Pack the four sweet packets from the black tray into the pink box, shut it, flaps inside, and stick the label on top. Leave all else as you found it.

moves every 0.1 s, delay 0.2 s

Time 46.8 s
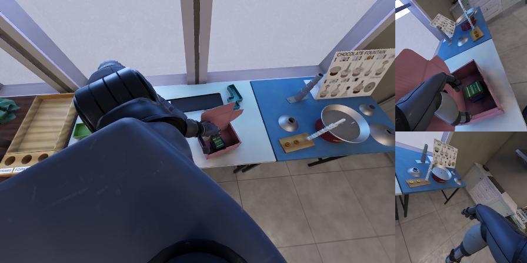C564 R633590197500600500580500560096t515488623i521606624m504606625r487607622l472604602e573487141 L510660318500600500416500445055t514489625i524419625m507418625r490459563l478460557e425575343 E554564

L433501491499481501500r500500502l501500501
L436501509499474501500r500501501
L447501531500469500500
L459501547500466500500l500501501
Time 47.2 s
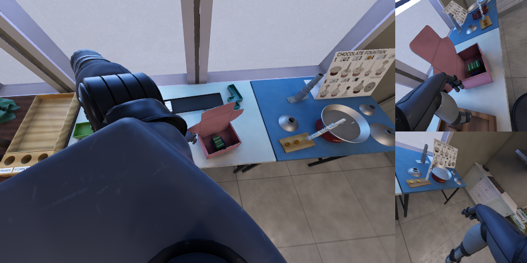C564 R633590197500600500580500560096t515488623i521606624m504606625r487607622l472604602e573487141 L481660312500600499432500426055t514489625i524419625m507418625r490459566l479460558e417564342 E554564

L469501557500464501500
L474501562500463501500
L476500563500463501500
L477500561500464501500
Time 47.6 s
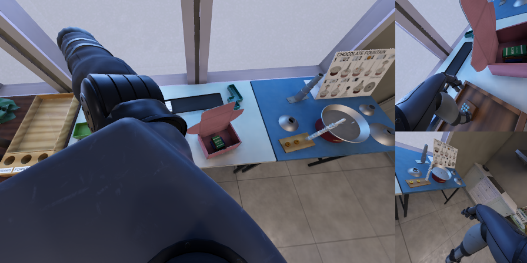C564 R633590197500600500580500560096t515488623i521606624m504606625r487607622l472604602e573487141 L463660332501600500477500403055t514489625i524419625m507418625r490460566l479461559e421552347 E554564

L480502557500464500500
L483505552501464500500
L488508546501464501500
L492510540500464501500
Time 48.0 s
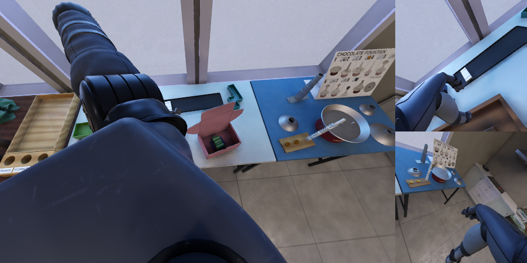C564 R633590197500600500580500560096t515488623i521606624m504606625r487607622l472604602e573487141 L454661354501600499524499403055t514489625i524419625m507418625r490460566l479461560e423545350 E554564

L494512536500464500500
L496514533500464500500
L498515530500464500500
L500516528500465500500
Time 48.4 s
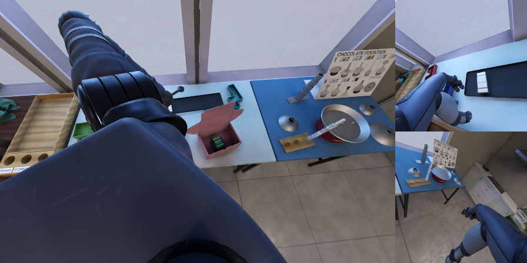C564 R633590197500600500580500560096t515488623i521606624m504606625r487607622l472604602e573487141 L449666375501600501576500435055t514489625i524419625m507418625r490460566l479461560e423555349 E554564

L501517526500465501500e514541495
L501517525500465501500
L502516524500467500500
L501514520500471500500
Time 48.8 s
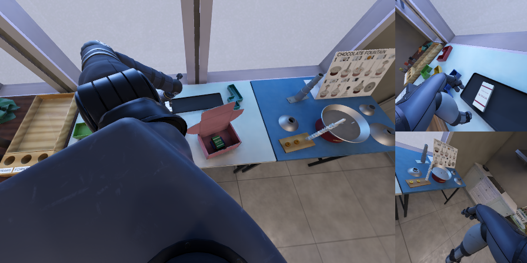C564 R633590197500600500580500560096t515488623i521606624m504606625r487607622l472604602e573488141 L449673387500600500599500483055t514489625i524419625m507418625r490460566l479461560e429573347 E554564

L500510515500479500500
L500506510500487500500
L499503505501494501500
L499501502501498501500
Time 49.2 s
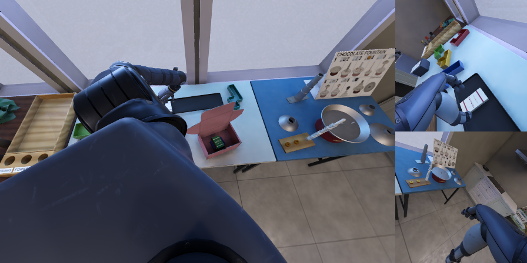C564 R633590197500600500580500560096t515488623i521606624m504606625r487607622l472604602e573488141 L450678394501600499598499519055t514489625i524419625m507418625r490460566l479461560e437583346 E554564

hold
hold
L499507500t501498500i500501500m500502500
L497515501t501496500i499502500
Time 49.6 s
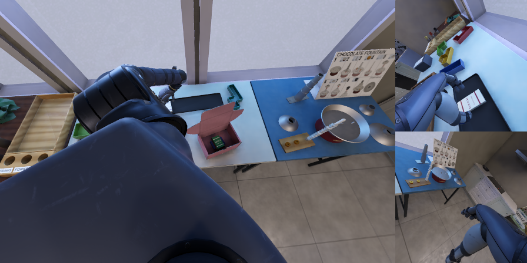C564 R633590197500600500580500560096t515488623i521606624m504606625r487607622l472604602e573488141 L450679395500600500597500525055t514489625i524419625m507418625r490460566l479461560e440585347 E554564

L497522501t500498500
L498525501t500497500i500503500m500502500
L499521500t500500499i501500500m500501500
L500514500i500499500m499500500
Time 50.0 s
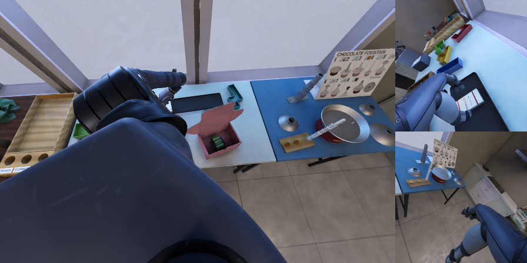C564 R633590197500600500580500560096t515488623i521606624m504606625r487607622l472604602e573488141 L449686396500600500597500525051t515486625i523420625m507420625r490460566l479461560e446591345 E554564

L500507500t500501500m500499500
L500502500
hold
hold
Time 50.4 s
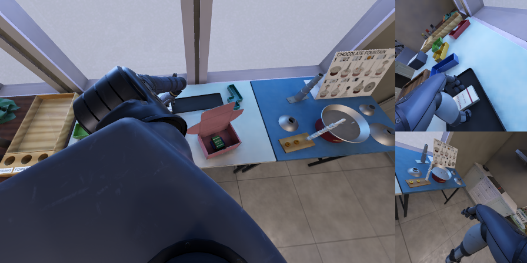C564 R633590197500600500580500560096t515488623i521606624m504606625r487607622l472604602e573488141 L449691396500600500597500525051t515486624i524420625m506421625r490460566l479461560e450593344 E554564

Lt500496500i500504500m500504500
Lt500488500i500512500m500512500
hold
Lt500492500i500507500m500503500
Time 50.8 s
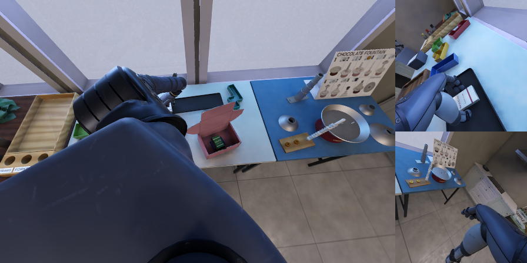C564 R633590197500600500580500560096t515488623i521606624m504606625r487607622l472604602e573488141 L449691396500600500597500525043t515483625i524425625m506425625r490460566l479461560e450593344 E554564

Lt500496499i500499500m500500499
Lt500491498i500501499m500502499r500500498l501499498
Lt501489498i499503499m500504499r500500497
Lt501490498r500500497l501500497
Lt501488498i499506499m500507498r500500497l500500498
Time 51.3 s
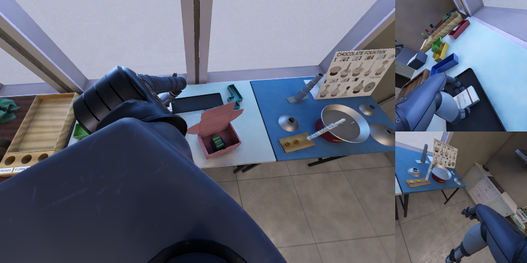C564 R633590197500600500580500560096t515488623i521606624m504606625r487607622l472604602e573488141 L449691396500600500597500525036t515479624i524428625m506428625r490460564l479460558e450593344 E554564

Lr500500497l500500498
Lr500500497l500500498
L500500500i500506499r500500497l501499498
L500493500
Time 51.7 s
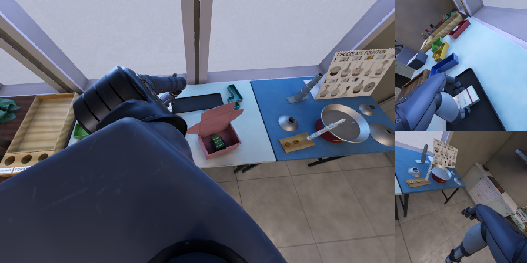C564 R633590197500600500580500560096t515488623i521606624m504606625r487607622l472604602e573488141 L449691396500600500597500525035t515479624i523429625m507429625r490460561l479460555e450593344 E554564

L500483499500501500500r500499497l500499498
L499471497500505500500
L499464492500511500500
L498467485500521500500r499499499l500499498
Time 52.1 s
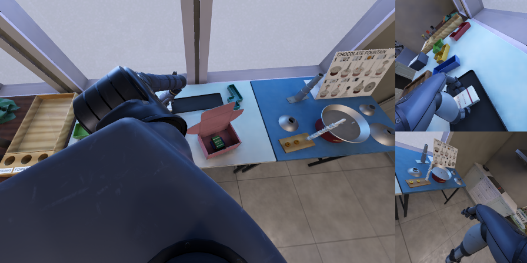C564 R633590197500600500580500560096t515488623i521606624m504606625r487607622l472604602e573488141 L449685395500600500598500522035t515479624i524429625m507429625r490460558l479459553e442588345 E554564

L499475478500530500500e465456505
L500480475499534500500e473454506
L500482474499535500500r500498499
L501483473499535500500
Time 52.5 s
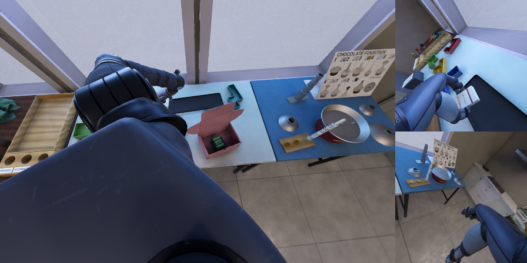C564 R633590197500600500580500560096t515488623i521606624m504606625r487607622l472604602e573488141 L448673387500600501598501482035t515479624i524429625m507429625r490459557l478458551e427570347 E554564

L501484472499535500500
L502485470499535500500
L504486468499535499500
L507487464500535499500
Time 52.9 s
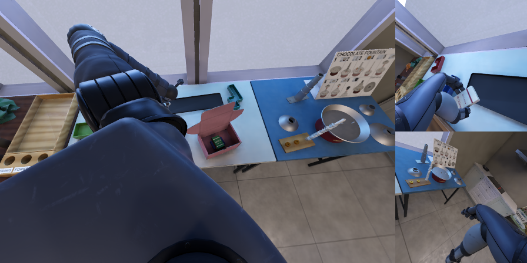C564 R633590197500600500580500560096t515488623i521606624m504606625r487607622l472604602e573488141 L449665375499600500575501434035t515479624i524429625m507429625r490457556l478458551e423552349 E554564

L509489460500535500500
L513493455500535500500
L517495451500535500500
L521498445500536499500
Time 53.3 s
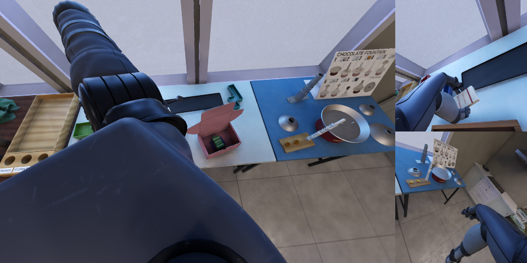C564 R633590197500600500580500560096t515488623i521606624m504606625r487607622l472604602e573488141 L453661357500600500531500405035t515479624i524429625m507429625r490457556l478458551e423545351 E554564

L524499441500536499500
L525500439500535500500
L526500440500535500500
L531500444500535499500
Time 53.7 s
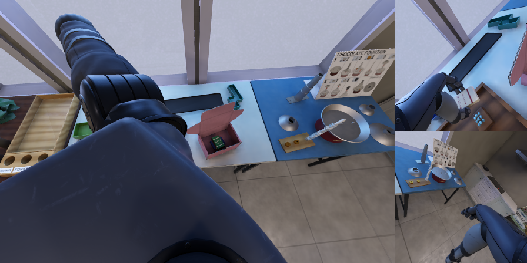C564 R633590197500600500580500560096t515488623i521606624m504606625r487607622l472604602e573488141 L463660332499600500478500402035t515479624i524429625m507429625r490457556l478458551e420553347 E554564

L537500450499535499500
L550501466499532500500
L562501484500528500500
L567500505500521499500
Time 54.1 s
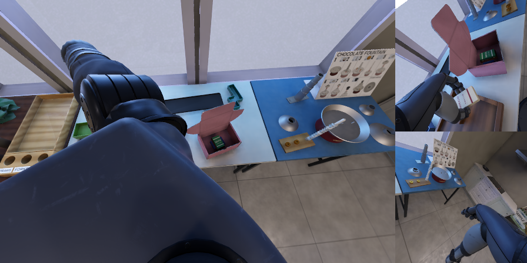C564 R633590197500600500580500560096t515488623i521606624m504606625r487607622l472604602e573488141 L480660312499600500433499426035t515479624i524429625m507429625r490457556l478458551e417566341 E554564

L567500520499514499500e522522507
L567500527499511500500
L565499527500510500500
L557499524500508499500
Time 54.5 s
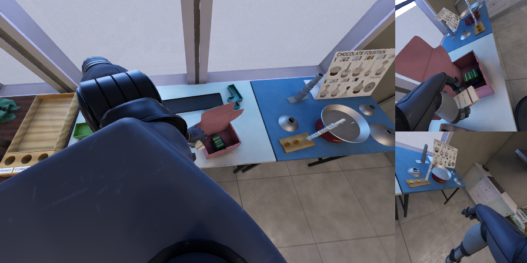C564 R633590197500600500580500560096t515488623i521606624m504606625r487607622l472604602e573488141 L508661317499600500417499445035t515479624i524429625m507429625r490457556l478458551e425577342 E554564

L547499520500506499500
L533499515500505499500
L521499509
L510499504500501500500
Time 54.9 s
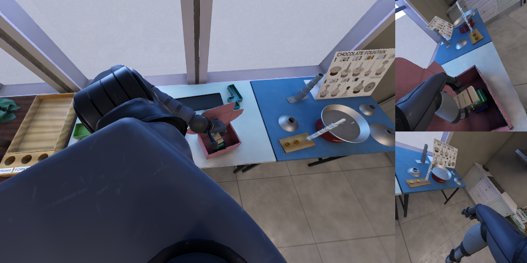C564 R633590197500600500580500560096t515488623i521606624m504606625r487607622l472604602e573488141 L529660326500600500411500454035t515479624i524429625m507429625r490457556l478458551e436585345 E554564

hold
L499500500
hold
L499501500
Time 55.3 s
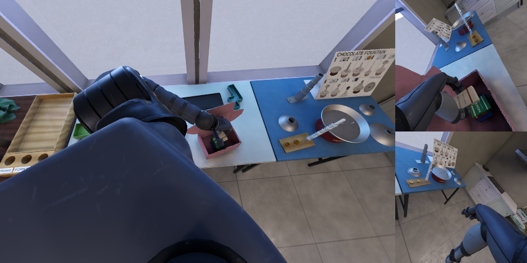C564 R633590197500600500580500560096t515488623i521606624m504606625r487607622l472604602e573488141 L532660328500600500411500455035t515479624i524429625m507429625r490457556l478458551e438586345 E554564

L500508500
L500516499
L500528499e505512494
L501536499
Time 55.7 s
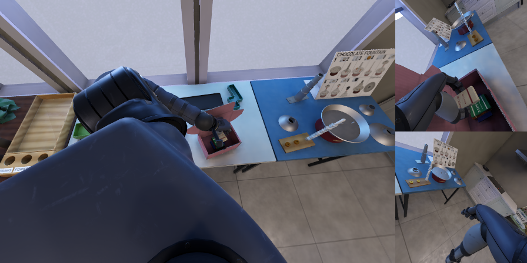C564 R633590197500600500580500560096t515488623i521606624m504606625r487607622l472604602e573488141 L532664327500600500411499455035t515479624i524429625m507429625r490457556l478458551e438587344 E554564

L501535499
L500530498
L500522499
L500515500
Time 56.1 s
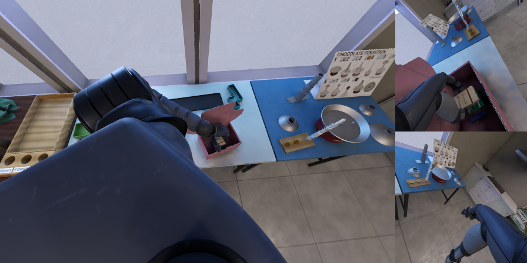C564 R633590197500600500580500560096t515488623i521606624m504606625r487607622l472604602e573488141 L532678327500600499411499455035t515479624i524429625m507429625r490457556l478458551e441594339 E554564

L500507500
hold
L500500500500501500500
hold
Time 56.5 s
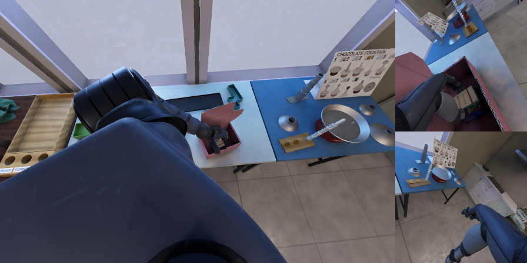C564 R633590197500600500580500560096t515488623i521606624m504606625r487607622l472604602e573488141 L532682327500600500411500455035t515479624i524429625m507429625r490457556l478458551e442596338 E554564

hold
Lt501491498i499504499m499504499
L500498500t500497500i500501500m500501500
L500491500t500501500i500499500m500499500
L500483501t500502500i500498500m500498500
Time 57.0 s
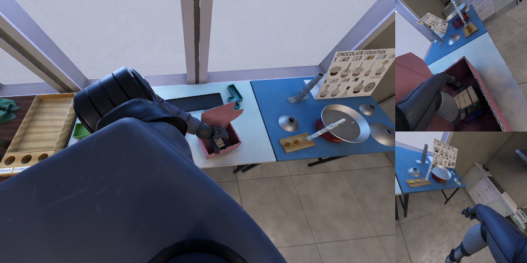C564 R633590197500600500580500560096t515488623i521606624m504606625r487607622l472604602e573488141 L532682327500600500411500455035t515479624i523429625m506429625r490457556l478458551e442596338 E554564

L500470500t500503500i500497500m500497500
L502459499499499499500t500504500i500496500m500496500e496481514
L506451496497499498500t500504500i500495500m500495500r500502504l500502504e497478516
L510447493493498496500r500501504l500501503
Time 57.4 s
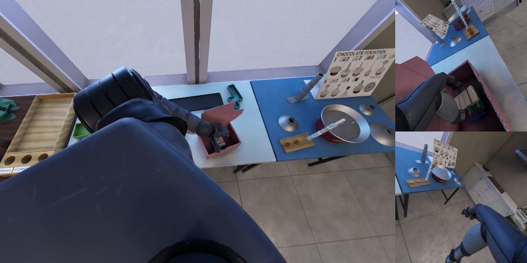C564 R633590197500600500580500560096t515488623i521606624m504606625r487607622l472604602e573488141 L532672327500600500411500455041t515482625i524426625m507426625r490457556l478458551e440590342 E554564

L515443490490497494500r500502507l501502506
L519440488488496493500i500499500l500500503
L519438491486496492500r500501505l500500503
L518437497485496492500r500500502l500500502
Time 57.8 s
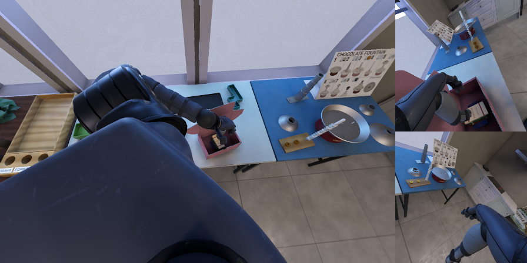C564 R633590197500600500580500560096t515488623i521606624m504606625r487607622l472604602e573488141 L538649323508599489412501452049t515485625i524422625m507422625r490459562l478460556e439582348 E554564

L515436504485496491500r500500502
L512436511485496491500e493461514
L509437518485496491500l501500501
L507438522486496491500
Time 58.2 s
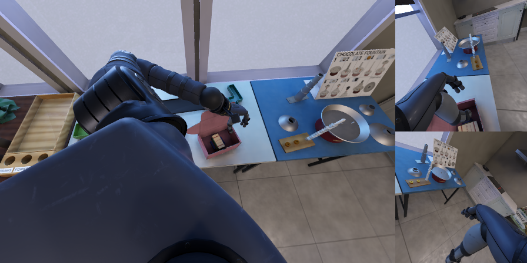C564 R633590197500600500580500560096t515488623i521606624m504606625r487607622l472604602e573488141 L545621322522592469416502446049t515486625i524421625m507421625r490460565l478460558e438569354 E554564

L504445523487497492500
L503453521489497494500l500501501
L502466516492498495500
L502478510494499497500
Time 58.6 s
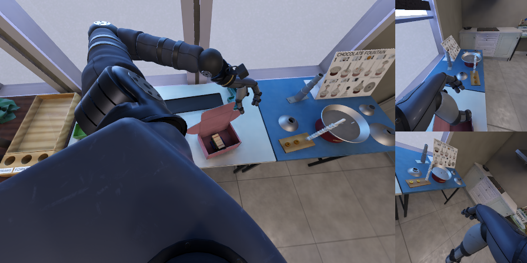C564 R633590197500600500580500560096t515488623i521606624m504606625r487607622l472604602e573488141 L548595331535581453419501441049t515486625i524421625m507421625r490460566l479460559e432553355 E554564

L501490506497499499500
hold
hold
hold
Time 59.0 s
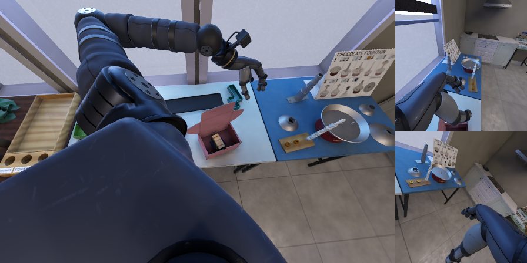C564 R633590197500600500580500560096t515488623i521606624m504606625r487607622l472604602e573488141 L549586335539577449420500440049t515486625i524421625m507421625r490460566l479461560e430550355 E554564

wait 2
B500500503
B500500507
B500500513
B500500518
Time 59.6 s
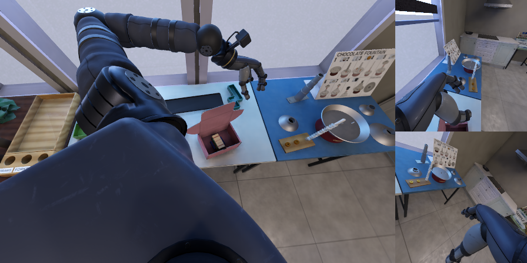C564 R633590197500600500580500560096t515488623i521606624m504606625r487607622l472604602e573488141 L549587335539577449420500440049t515486625i524421625m507421625r490460566l479461560e430550354 E554564

B500500523
R500500501 B500500528
R500500501 L499500500 B500500533
B500500538
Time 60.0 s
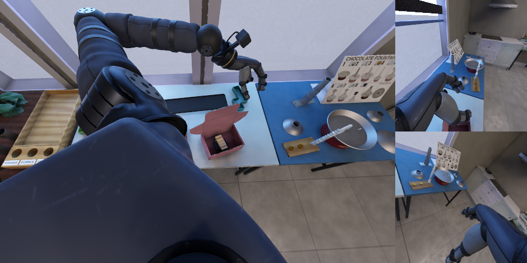C564 R633590197500600500580500560096t515488623i521606624m504606625r487607622l472604602e574488142 L549587335538577449420500440049t515486625i524421625m507421625r490460566l479461560e429550354 E554564

B500500542
L499500501 B500500546
B500500551
R500500501 B500500555
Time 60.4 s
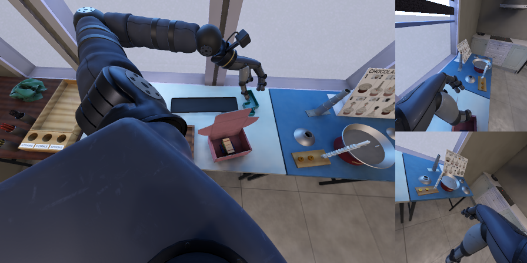C564 R633590197500600500580500560096t515488623i521606624m504606625r487607622l472604602e575488142 L549587335539577449420500440049t515486625i524421625m507421625r490460566l479461560e428550353 E554564

B500500559
B500500562
B500500566
B500500569
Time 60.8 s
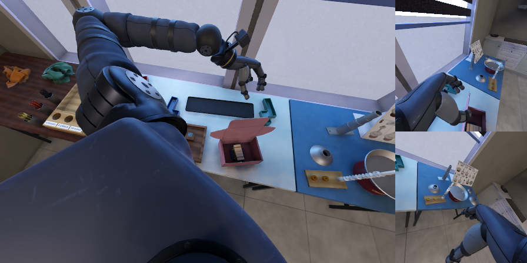C564 R634590198500600500580500560096t515488623i521606624m504606625r487607622l472604602e576489142 L549587335539577449420500440049t515486625i524421625m507421625r490460566l479461560e427550353 E554564

B500500572
B500500575
B500500578
B500500580
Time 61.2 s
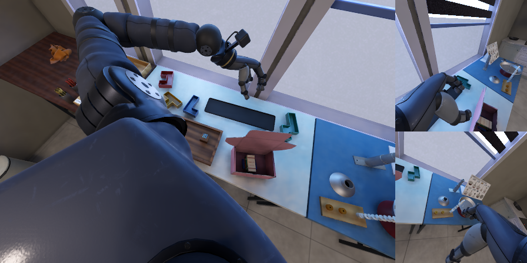C564 R634590198500600500580500560096t515488623i521606624m504606625r487607622l472604602e573488140 L549587335539577449420500440049t515486625i524421625m507421625r490460566l479461560e430550354 E554564

L499500500 B500500581
B500500583
R500499501 B500500584
B500500586
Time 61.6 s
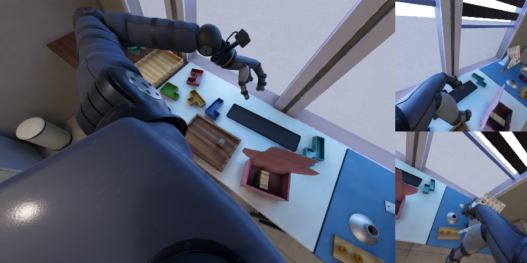C564 R634590198500600500580500560096t515488623i521606624m504606625r487607622l472604602e576488143 L548587335539577449420500440049t515486625i524421625m507421625r490460566l479461560e426549352 E554564

B500500586
B500500587
B500500587
R499500499 B500500587
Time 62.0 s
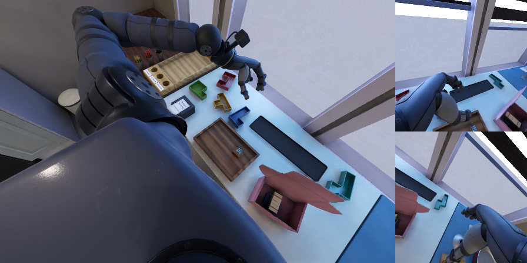C564 R634590198500600500580500560096t515488623i521606624m504606625r487607622l472604602e576488143 L548587335539577449420500440049t515486625i524421625m507421625r490460566l479461560e426549352 E554564

B500500586
B500500585
B500500583
B500500582
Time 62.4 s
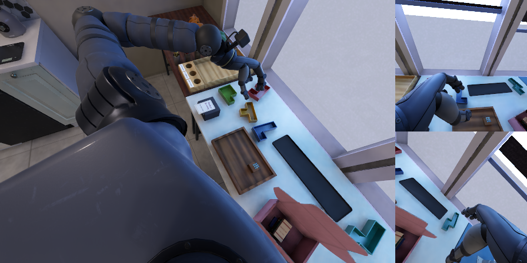C564 R634590198500600500580500560096t515488623i521606624m504606625r487607622l472604602e576488143 L548587335539577449420500440049t515486625i524421625m507421625r490460566l479461560e426549352 E554564

B500500580
B500500579
B500500576
B500500573
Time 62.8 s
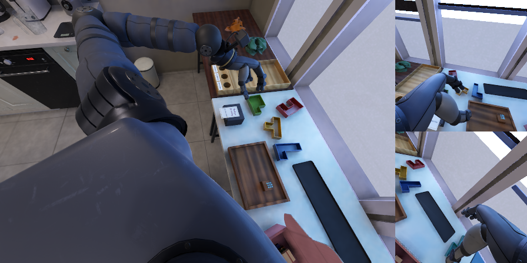C564 R634590198500600500580500560096t515488623i521606624m504606625r487607622l472604602e576489143 L548587335539577449420500440049t515486625i524421625m507421625r490460566l479461560e426549352 E554564

B500500570
B500500567
B500500563
B500500560
